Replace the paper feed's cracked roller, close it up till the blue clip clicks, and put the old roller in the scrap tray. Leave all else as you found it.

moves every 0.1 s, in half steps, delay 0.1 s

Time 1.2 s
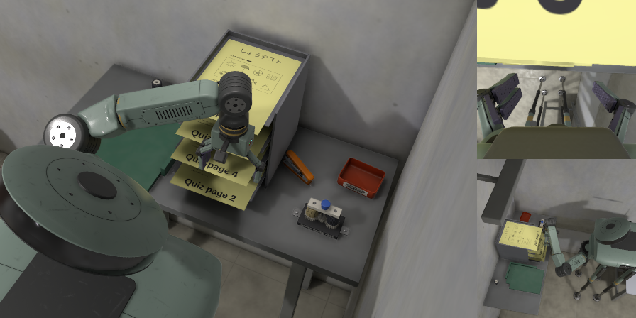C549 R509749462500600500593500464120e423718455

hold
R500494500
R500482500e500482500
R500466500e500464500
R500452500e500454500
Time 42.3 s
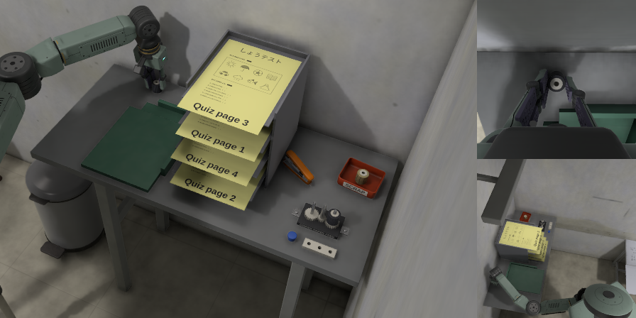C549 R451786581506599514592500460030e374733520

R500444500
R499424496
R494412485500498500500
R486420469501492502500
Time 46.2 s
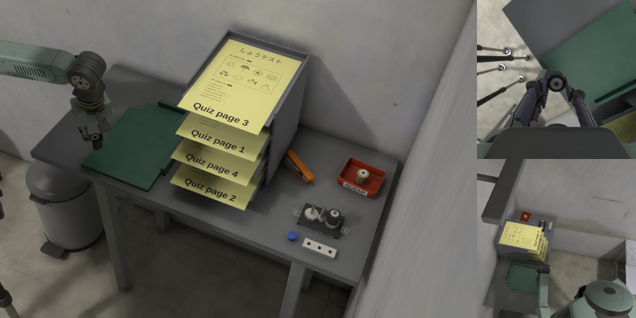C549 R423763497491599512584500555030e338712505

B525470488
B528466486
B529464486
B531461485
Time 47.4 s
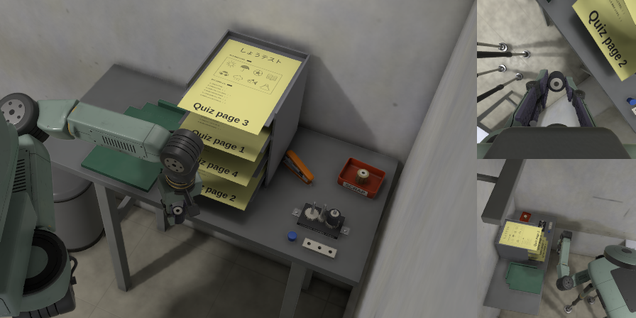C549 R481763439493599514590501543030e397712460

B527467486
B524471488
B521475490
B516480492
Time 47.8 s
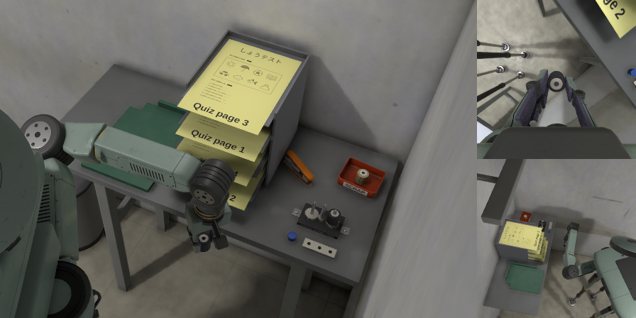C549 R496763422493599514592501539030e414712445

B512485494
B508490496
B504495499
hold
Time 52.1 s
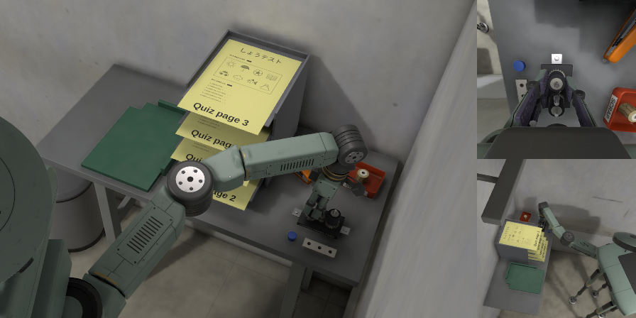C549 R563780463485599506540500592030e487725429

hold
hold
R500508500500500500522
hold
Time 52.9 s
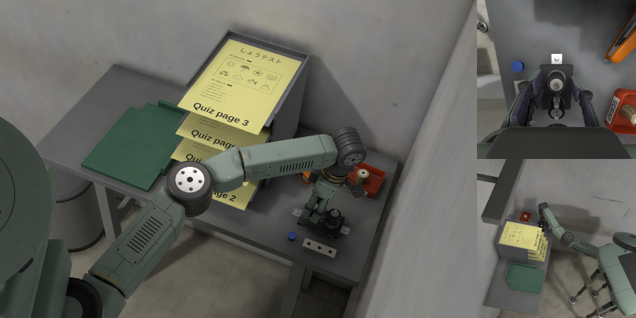C549 R563781463486599506540500592052e487726429

R500494500
R500482500
R499462498
R499438498
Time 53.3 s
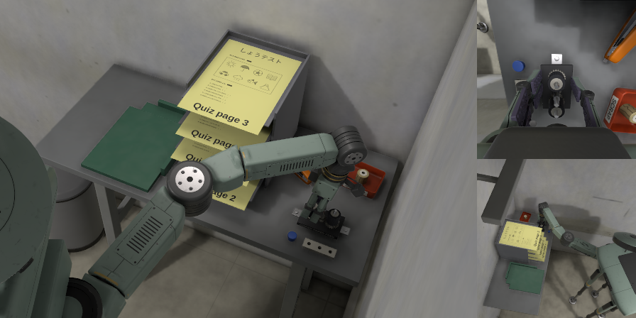C549 R563780463486599506540500592052e487725429

R503438475499500496500
R508462437494500489500
R511494410492500484492
R511520404490498480500
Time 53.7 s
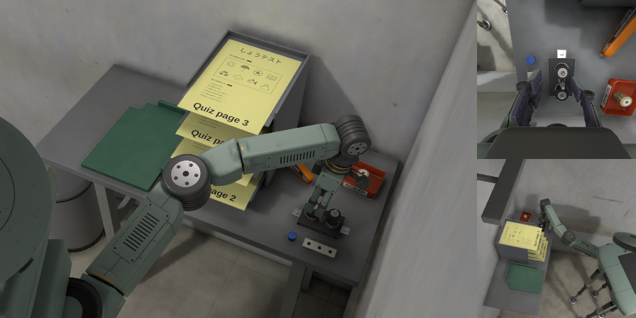C549 R564769456489599505540500592052e485719429

R508542420492498484500
R505562451
R503564475
R501546491497500499500
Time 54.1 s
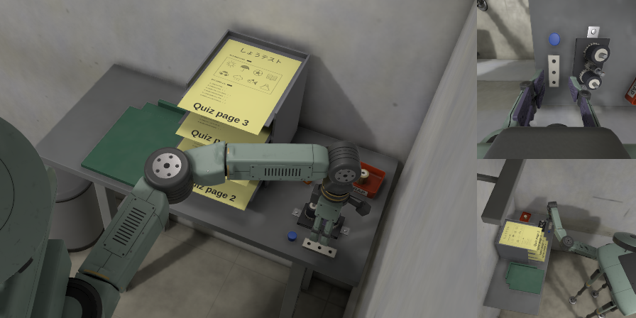C549 R566777440500600501539499592044e476722434

R501522497
R500512500
hold
hold
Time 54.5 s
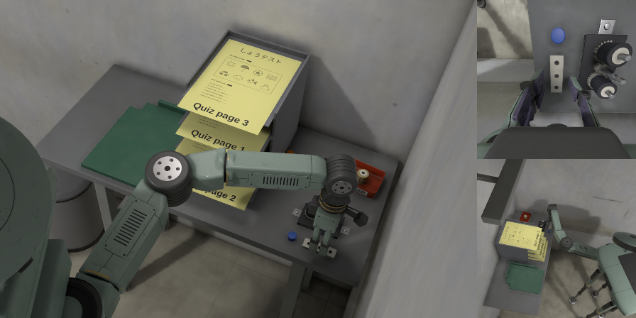C549 R566783439500600500539500592044e476726435

hold
hold
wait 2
R498514501
R498526501501500502500
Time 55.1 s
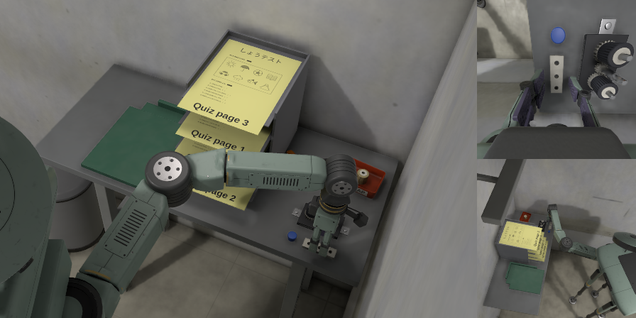C549 R566784439500600500539500592044e476726435

R500530500
R500526500
R500518500
hold
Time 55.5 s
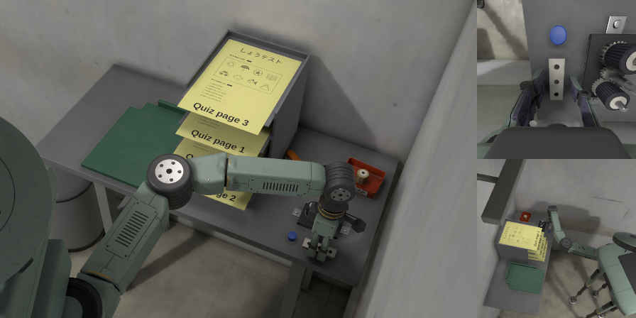C549 R566790439499600500539500592044e476728435

hold
R500498500500500500460
R500500500500500500460
R500500500500500500460
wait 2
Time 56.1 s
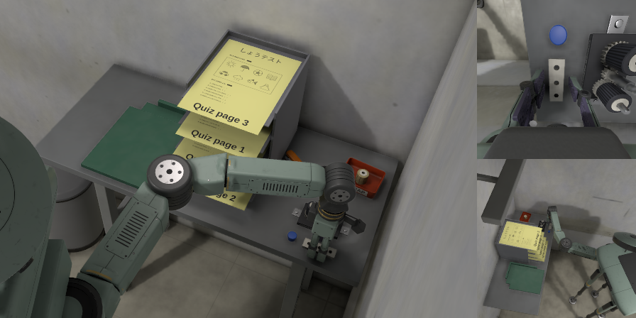C549 R566790439499600500539500592043e476729435

R500500500500500500460
R500500500500500500465
hold
hold
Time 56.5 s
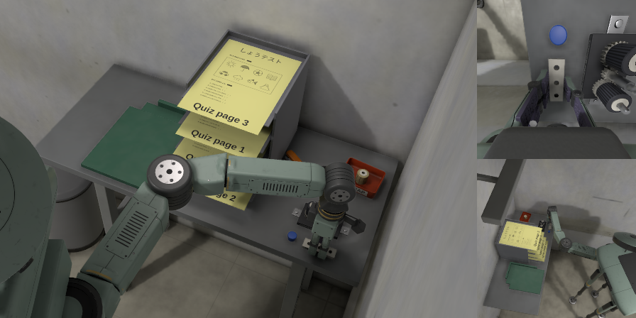C549 R566790439499600500539500592026e476729435

hold
hold
hold
hold
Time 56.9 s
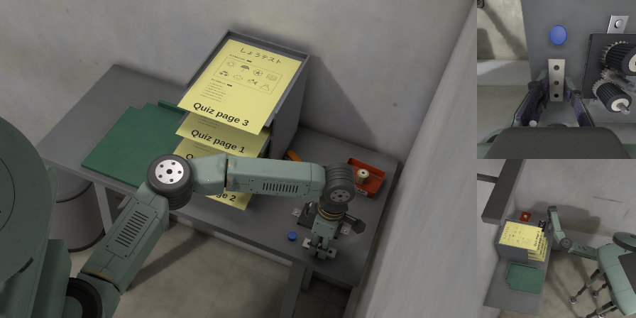C549 R566790439499600500539500592025e476729435

hold
R500488500
R500472500
R500448500
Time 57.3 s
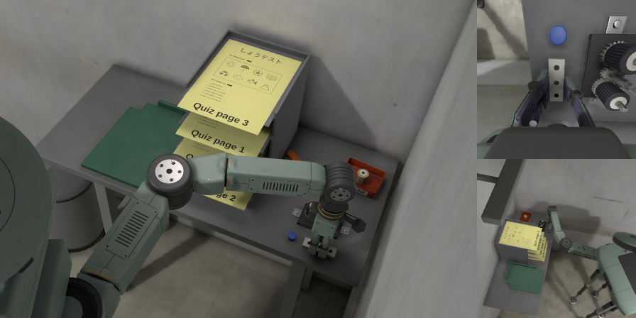C549 R566788439500600500539500592025e476728435

R501430502
R501416508
R503412520
R508432548
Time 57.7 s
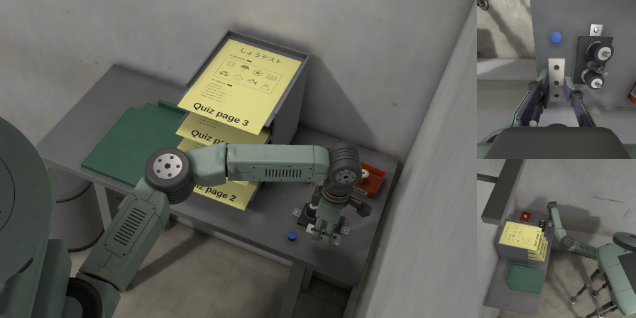C549 R566773440500600500539500592025e477722434

R512462577500502500500
R513492585
R512508577
R508520548
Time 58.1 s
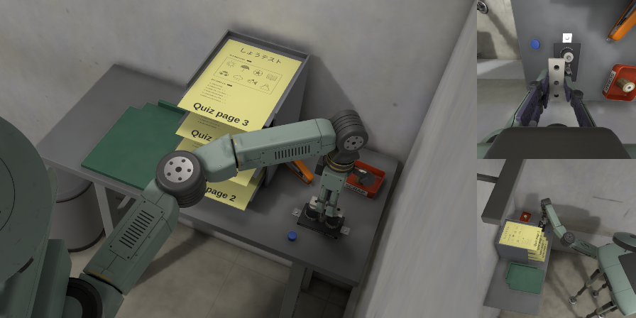C549 R569766456500600499540501592025e483719430

R503524520
R500518506
hold
hold
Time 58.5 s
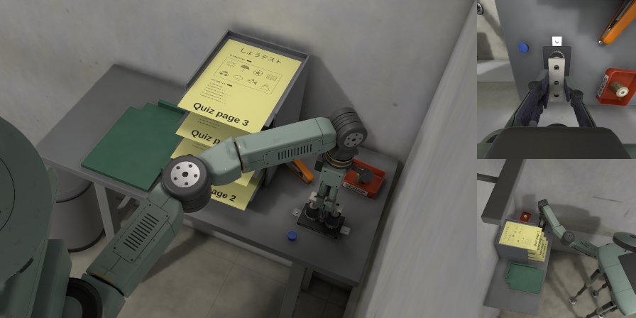C549 R569769460500600500540500592025e486721429

R502502499
hold
hold
hold
R500504500
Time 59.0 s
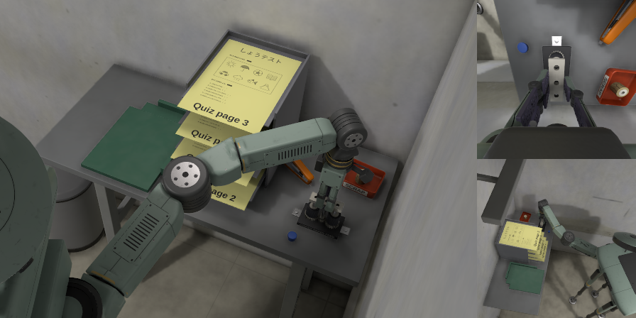C549 R569770460500600500540500592025e486722429

R500510500501500502500
R500516500
R500518500
R498518501
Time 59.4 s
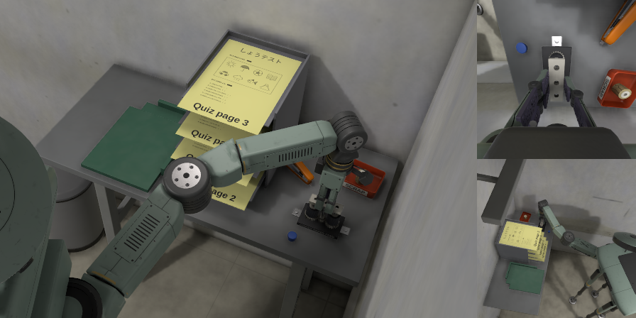C549 R569772460498600500540500592025e486722429

R500518500
R500516500
R500514500
hold
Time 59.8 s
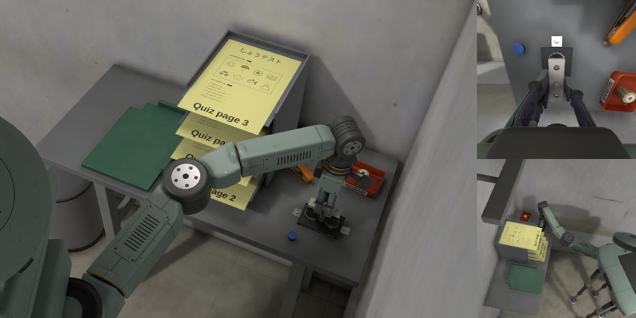C549 R569776460499600500540500592025e486724429

hold
R500504500500500500519
hold
hold
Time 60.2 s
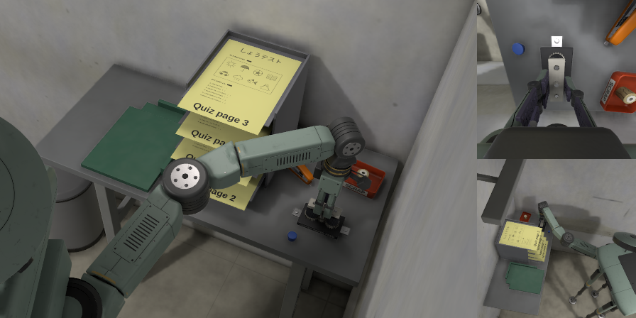C549 R569776460499600500540500592029e485725430

hold
hold
hold
R500498500
R500490500
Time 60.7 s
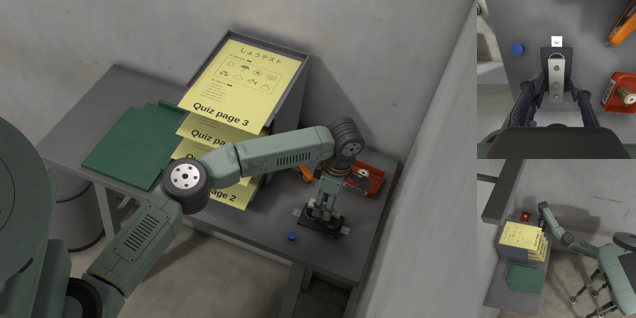C549 R569776460499600500540500592044e485725430

R499478498
R492464495
R478456487
R453472471
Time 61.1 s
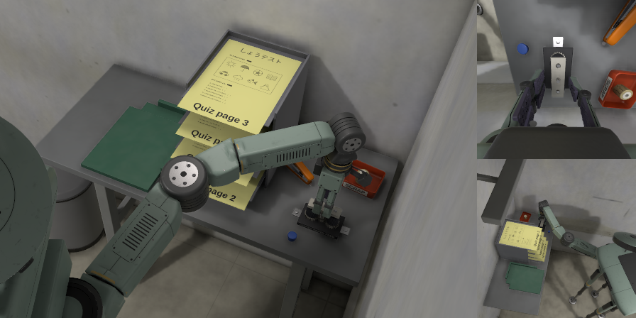C549 R568771459499600500540500592044e485722430

R433496457499500498500
R425520454
R432534455
R453550466
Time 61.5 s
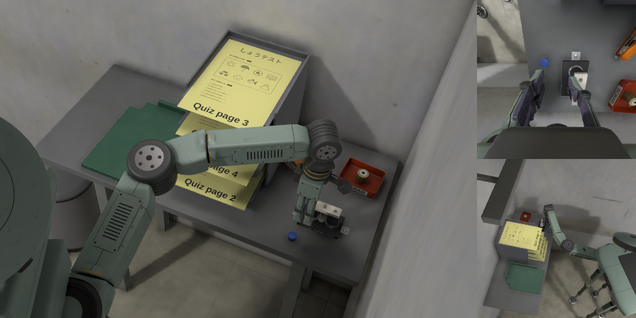C549 R554771450500600501540499592044e467719437

R474556482
R489546493
R497528499
R500514500
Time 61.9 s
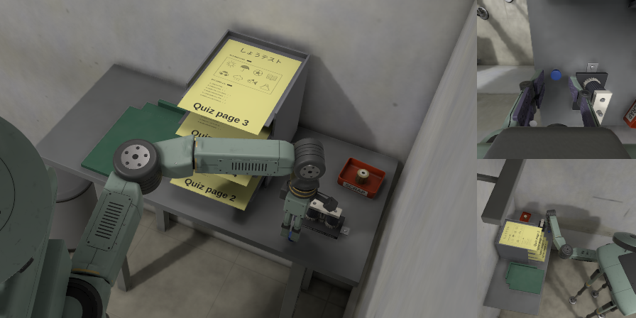C549 R549781447500600500540500592044e459723440

hold
R500502500
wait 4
R500506500
R500514500
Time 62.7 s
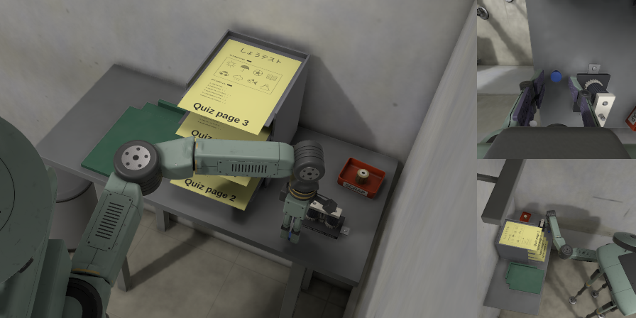C549 R549782447500600500540500592044e459724440

R502526499
R502530499
R502526499
R500518500
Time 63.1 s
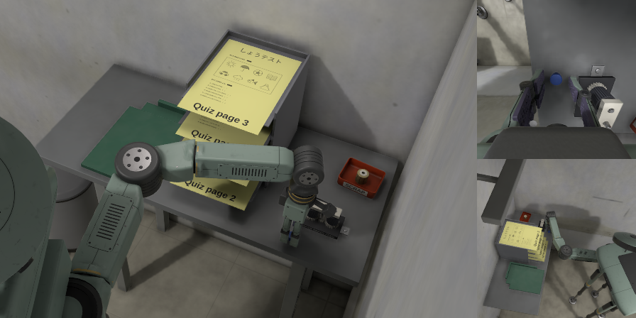C549 R550787447500600500540500592044e460726441

R499510498
hold
hold
R500500500499500498460
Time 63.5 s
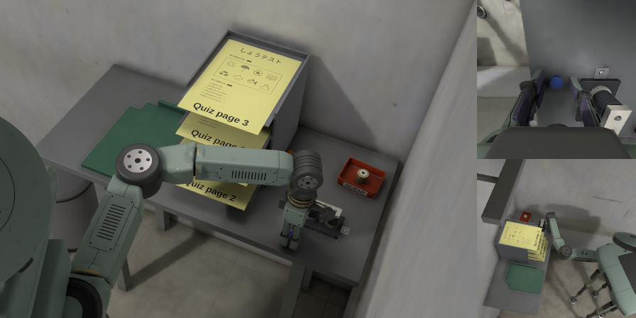C549 R550789447500600500540500592044e459727441

R500500500499500498460
R500500500500500500460
R500500500500500500460
hold
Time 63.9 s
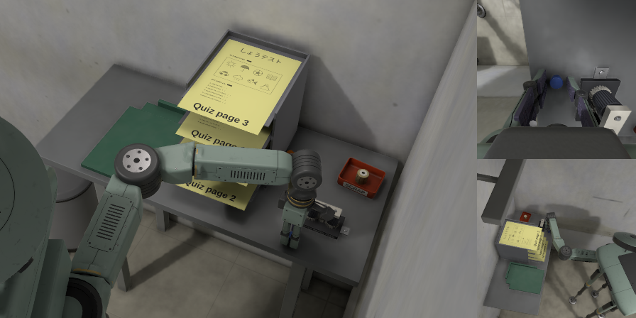C549 R550789447501600500540500592032e459727441

hold
hold
hold
hold
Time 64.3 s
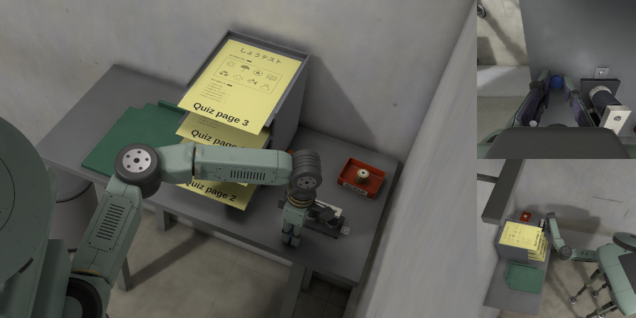C549 R550789447501600500540500592022e459727441

hold
hold
hold
R500488500
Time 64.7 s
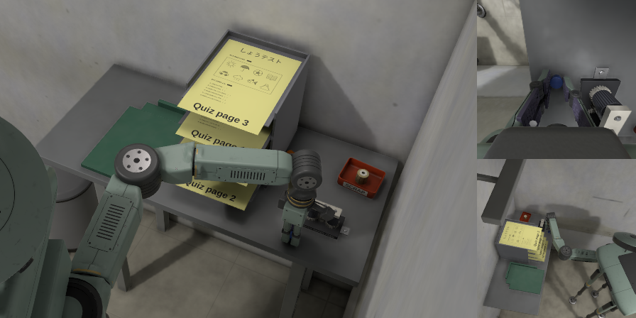C549 R550789447501600500540500592021e459727441

R500470500
R500444500
R501424502
R509412507
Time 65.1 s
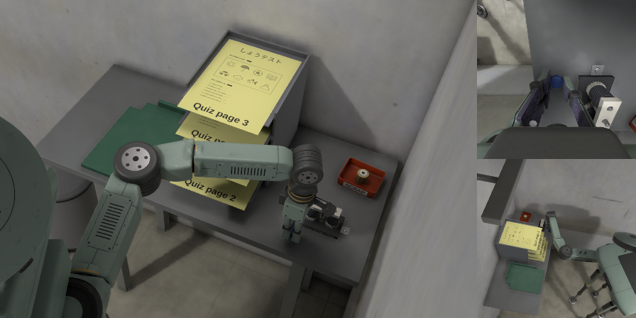C549 R550783447501600500540500592021e459724440

R523416515
R551436532501500502500
R573466547
R582492553
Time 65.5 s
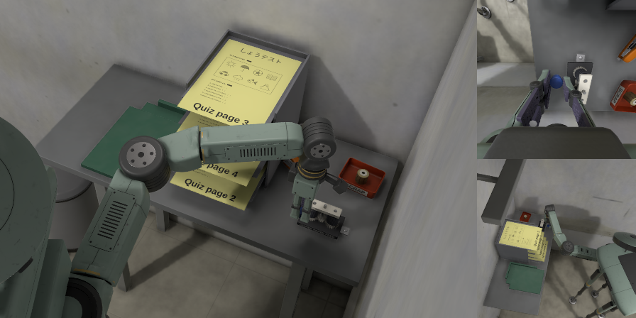C549 R555766451500600499540500592021e466717437

R571510548
R543520529
R518524513
R504518505
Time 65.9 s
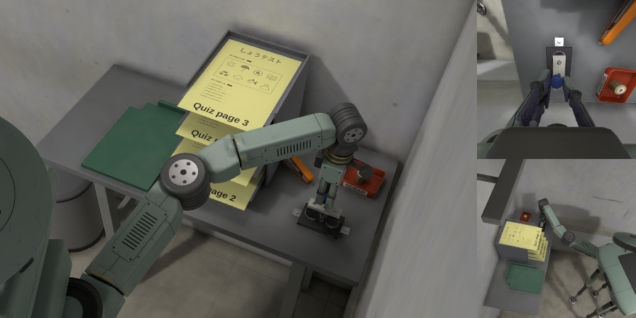C549 R569766459500600499540501592021e486720428

R503510501
hold
hold
hold
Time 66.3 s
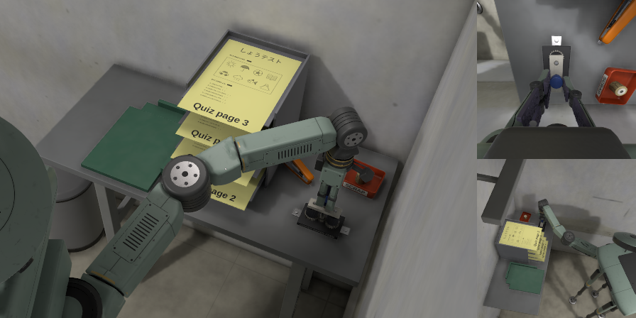C549 R570769460500600500540500592021e486721429

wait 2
R500504500
R500510500
R500514500
R500516500
R500514500
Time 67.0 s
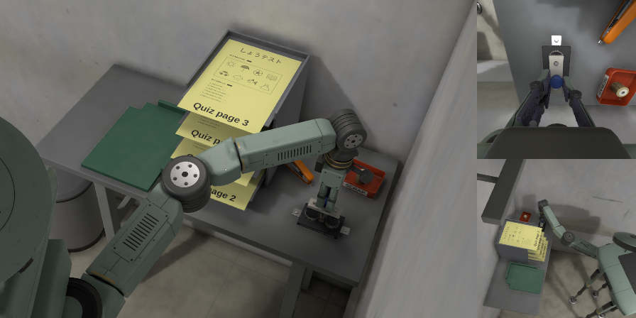C549 R570771460500600500540500592021e486722429

R498512501
hold
R500504500
hold
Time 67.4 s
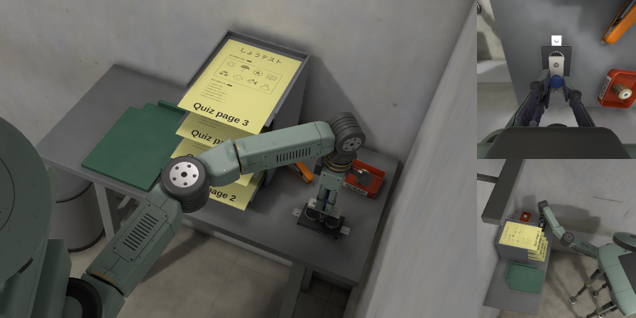C549 R569772460500600500540500592021e485723430

hold
R500510500
R500516500
R500524500
R500532500
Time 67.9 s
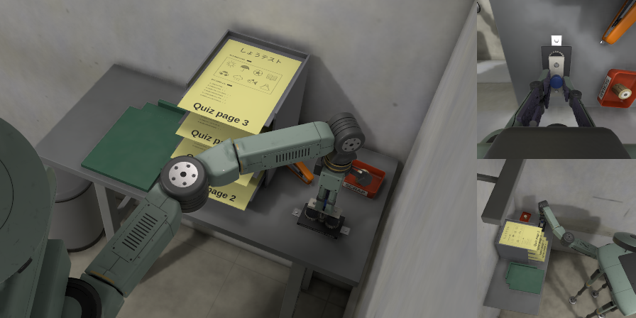C549 R569773460501600500540499592021e485723430

R501540502
R501544502
R500544500
R500542500
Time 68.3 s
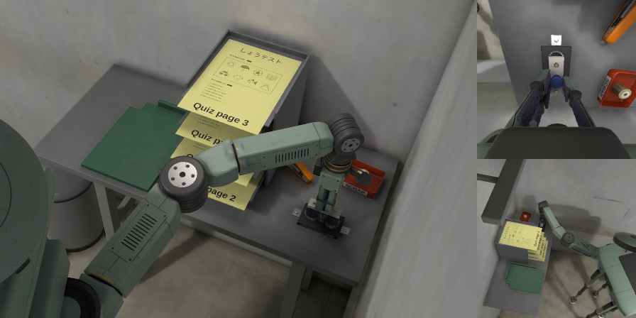C549 R570773460501600501540499592021e485723430

R500534500
R500526500
R500514500
R500506500
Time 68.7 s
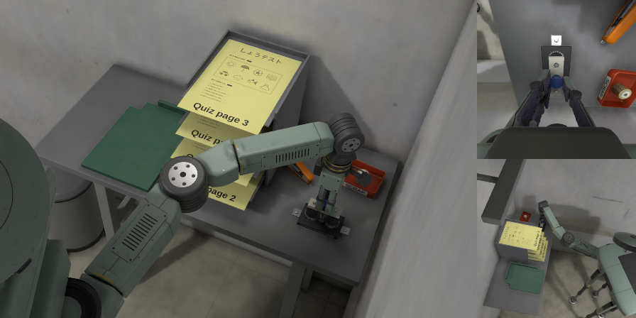C549 R570773460501600500540499592021e485723430

R500500500
R500496500
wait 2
R500496500500500500523
hold
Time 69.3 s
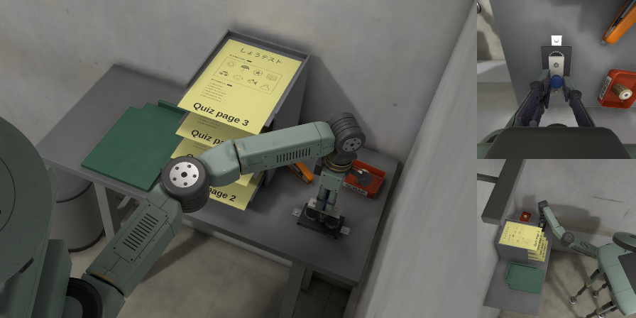C549 R570773460500600500540500592021e485723430

hold
hold
hold
hold
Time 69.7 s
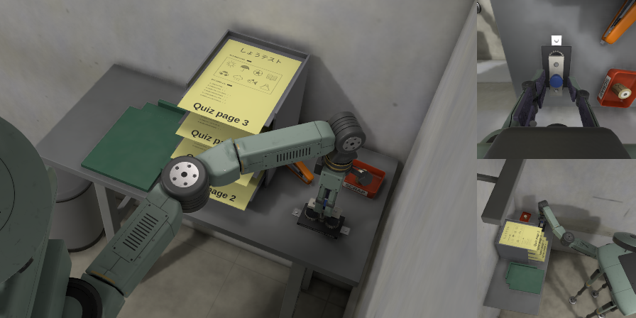C549 R570772460500600500540500592044e485723429

R500494500
R500482500
R500460500
R500434500
